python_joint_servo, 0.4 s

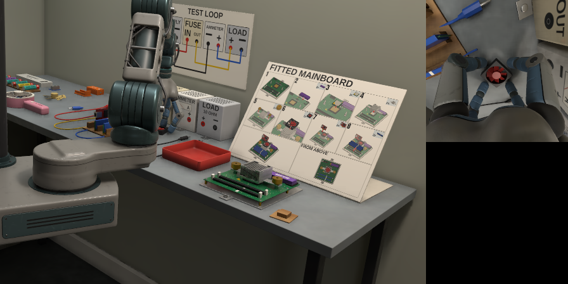R joints -3 -54 27 94 0 60 104, 452 357 21, 0 -1 -100, 68 -73 0, 63, tips 0 -41 157, 41 0 157, 0 41 157, -41 0 157. Torso joints 489. Base. Camera -235 -1089 469, 50 81 -29, 86 -50 9
arm.servo_j([-0.056, -0.940, 0.473, 1.632, 0.005, 1.042, 1.809])
arm.gripper.move(0.063)
arm.move_thumb(0.000, -0.041, 0.157)
arm.move_index(0.041, 0.000, 0.157)
arm.move_middle(0.000, 0.041, 0.157)
arm.move_ring(-0.041, 0.000, 0.157)
torso.move(0.489)
base.move(0.000, 0.000, 0.000)

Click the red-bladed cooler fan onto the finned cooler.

arm.servo_j([-0.049, -0.949, 0.465, 1.646, 0.001, 1.024, 1.806])
arm.gripper.move(0.052)
arm.move_thumb(0.000, -0.036, 0.157)
arm.move_index(0.036, 0.000, 0.157)
arm.move_middle(0.000, 0.036, 0.157)
arm.move_ring(-0.036, 0.000, 0.157)
